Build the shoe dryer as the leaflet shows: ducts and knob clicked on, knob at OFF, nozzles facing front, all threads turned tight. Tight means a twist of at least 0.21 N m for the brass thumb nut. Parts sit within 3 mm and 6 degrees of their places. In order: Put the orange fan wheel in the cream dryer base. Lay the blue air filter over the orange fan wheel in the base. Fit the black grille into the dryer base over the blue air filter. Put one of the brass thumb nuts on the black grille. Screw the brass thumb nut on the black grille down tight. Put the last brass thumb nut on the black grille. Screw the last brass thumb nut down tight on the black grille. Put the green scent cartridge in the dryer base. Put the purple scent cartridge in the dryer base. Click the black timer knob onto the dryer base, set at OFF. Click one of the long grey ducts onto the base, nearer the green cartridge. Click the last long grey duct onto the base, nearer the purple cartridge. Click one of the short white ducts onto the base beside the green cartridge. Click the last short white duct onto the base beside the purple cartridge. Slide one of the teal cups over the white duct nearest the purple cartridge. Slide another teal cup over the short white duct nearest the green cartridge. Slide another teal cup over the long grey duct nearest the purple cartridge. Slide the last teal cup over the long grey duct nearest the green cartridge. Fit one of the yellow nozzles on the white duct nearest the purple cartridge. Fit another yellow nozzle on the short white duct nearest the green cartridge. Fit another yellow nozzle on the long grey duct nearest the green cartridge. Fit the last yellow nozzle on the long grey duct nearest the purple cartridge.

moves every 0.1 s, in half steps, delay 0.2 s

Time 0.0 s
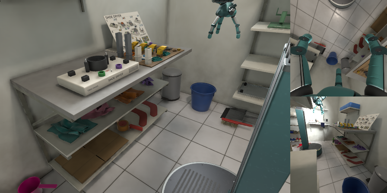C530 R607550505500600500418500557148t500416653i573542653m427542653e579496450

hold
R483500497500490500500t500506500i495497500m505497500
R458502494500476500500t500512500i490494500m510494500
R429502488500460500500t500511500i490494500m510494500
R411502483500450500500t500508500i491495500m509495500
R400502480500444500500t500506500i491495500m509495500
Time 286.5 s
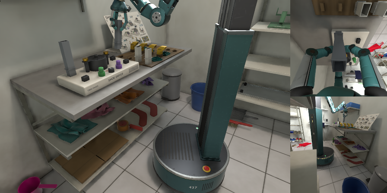C530 R458542530485597482541489409022t500480651i519511652m486508649e521525503

R468526459i465476470
R487526483i465476470
Ri465476470m526485482
Ri466476470
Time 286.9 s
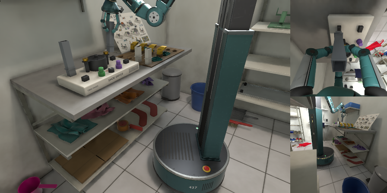C530 R449544517486597481541488410022t500480651i519511652m486508649e516524496

Ri466475470
R499500498502500499500t501530481i466475469
R496506495512500491500t501530481i466475469m525485482
R495512489520502482500t501530481i466475469m525485482
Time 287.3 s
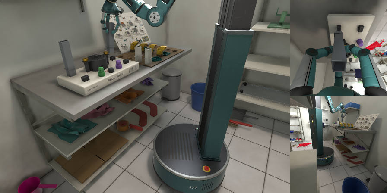C530 R449544516486597480541488410022t500480651i519511652m486508649e516524496

R495522489517502485500t501530481i466475469m525485483
R496532495509502493500t501530481i466475469m525485483
R500530500t501530481i466474469m524485483
R502522501502500499500t501530481i466474468m524485483
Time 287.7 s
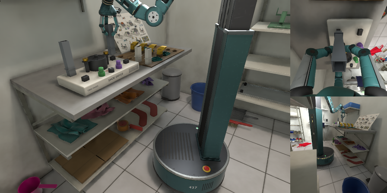C530 R449548515495599491540494408022t500480651i519511652m486508649e514523492

R502512499t501530482i466474469m524485484
Rt501529481i466474468m524486484
Rt501530481i466474468
Rt501530481i466474468m523486485
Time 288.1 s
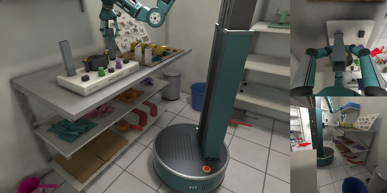C530 R449552515495600492540495408022t500480651i519511652m486508649e515525491

R501502502t501530481i466474469m523486485
R501512502t501530481i466474469m523486485
R500524500t501530481i466474468m523486485
R500524500t501530481i466473468m522486485
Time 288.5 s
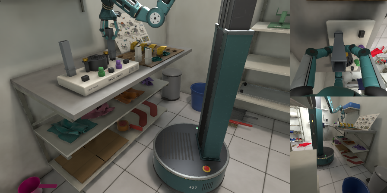C530 R449553515495600492540495408022t500480651i519511651m486508649e516525491

R500522500t501530481i466473468m522486486
R500520500t501529481i467473469m522487486
R501526498t501529482i467473470
R502526499t501529482i467473470m521487487
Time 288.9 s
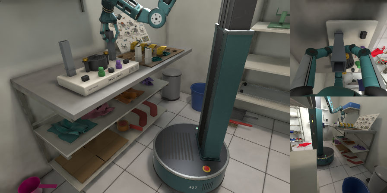C530 R448556515495600492540495408022t500480651i519511651m486508649e517525491

Rt500528484i465480474m529483477
R500524500
hold
R500522500
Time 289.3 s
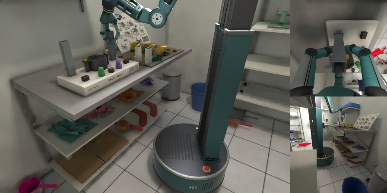C530 R449556515494600493540496408022t500480650i519511651m487508648e517525491

R500514500
R501506502
R501500502
R501496502
R501492502
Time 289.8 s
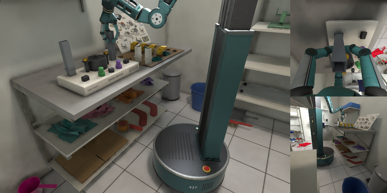C530 R449556515495600493540495408022t500480651i519511651m487508648e517526491

R501490502
hold
hold
Rt500515493i480488489m516491490
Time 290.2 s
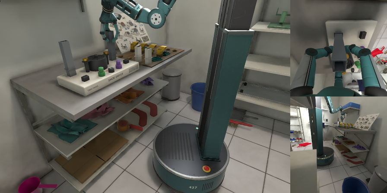C530 R449556515496600492539495408022t500479651i519511651m487508649e517526491

Rt500499500i499500500m501500500
Ri501500500m499500500
Rt500499499i501500499m499500499
Rt500499500i500500499m499501499
Rt500498500i501500499m499501500
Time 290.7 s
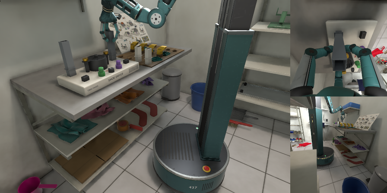C530 R448555515495600492540495408026t500478651i521512653m485509650e517525491

Rt500492501i505503500m491505502
Ri506503500m488507502
Rm491505502
Ri502501500
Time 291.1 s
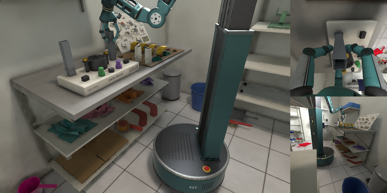C530 R449555515495600492539495408037t500472652i525514652m480512650e516525491

hold
Rt500499501
Rm499500501
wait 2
R500474500
R500446500
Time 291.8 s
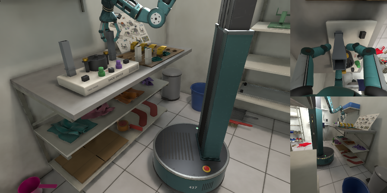C530 R449555515495600492539495408047t500468653i528516652m472516653e516525491

R500422500
R504414501
R522418513
R545438527501500498500
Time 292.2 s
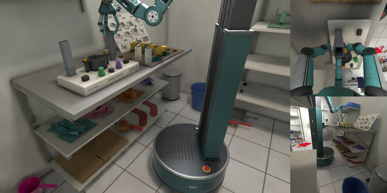C530 R449542515495600492539495408047t500468653i528516652m472516653e513523492

R572494536505500496500
R593550537505500496500
R607574529505500495500
R615570518
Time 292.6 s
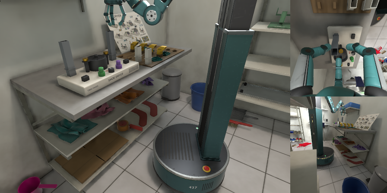C530 R460535521496600495539497408047t500468653i528516652m472516653e512522495

R621562508505500496500
R622556500
R617552497503500497500
R605552498503500497500
